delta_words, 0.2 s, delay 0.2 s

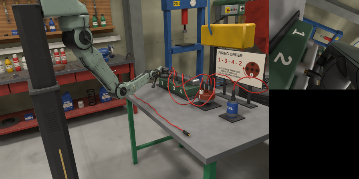R 267 450 1614, 95 26 20, -17 -13 98, 4, tips 23 37 129, 25 67 131, 8 54 74, -14 53 67. Base. Camera 575, -3 32 95, 100 8 0

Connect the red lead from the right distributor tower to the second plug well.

R right 1 down 16 near 3 cw 4 close 4t502520490i504479487m500500501r500499500 B500500500
